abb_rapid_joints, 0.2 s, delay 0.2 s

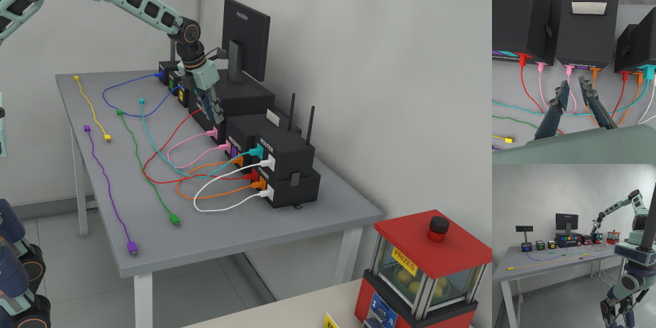R joints 49 47 54 95 -42 36 -3, 655 -66 1022, 40 15 -90, 37 -93 1, 26. Torso joints 419. Base. Camera 156 -1297 1547, 40 79 -46, 91 -41 8
MoveAbsJ [48.5,47.2,54.2,95.0,-42.2,35.6,-2.9], vmax, fine, tool0;
g_MoveTo 26.0;
Set_torso [418.6];
Set_base [0.0,0.0,0.0];

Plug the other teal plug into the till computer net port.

MoveAbsJ [41.6,46.1,55.9,99.0,-43.6,34.0,-1.5], vmax, fine, tool0;
